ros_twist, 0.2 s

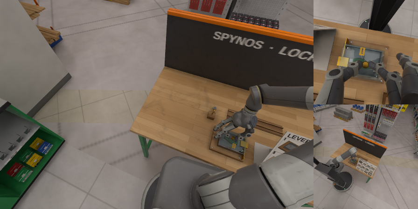R 411 -146 945, -37 1 -93, -3 100 2, 13, tips 0 -20 176, 30 94 176, 0 16 178, -30 94 176. Base. Head 17 58. Camera 7 177 1735, 51 16 -84, 29 -96 0

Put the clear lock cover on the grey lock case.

twist: {linear: {x: 0.000, y: 0.001, z: -0.023}, angular: {x: 0.02, y: 0.03, z: 0.00}}
gripper: {position: 0.000}
thumb: {thumb_x: 0.000, thumb_y: 0.000, thumb_z: 0.000}
index: {index_x: 0.000, index_y: 0.000, index_z: 0.000}
middle: {middle_x: 0.000, middle_y: 0.000, middle_z: 0.000}
ring: {ring_x: 0.000, ring_y: 0.000, ring_z: 0.000}
cmd_vel: {linear: {x: 0.000, y: 0.000}, angular: {z: 0.00}}
head: {pan: 0.00, tilt: 0.00}
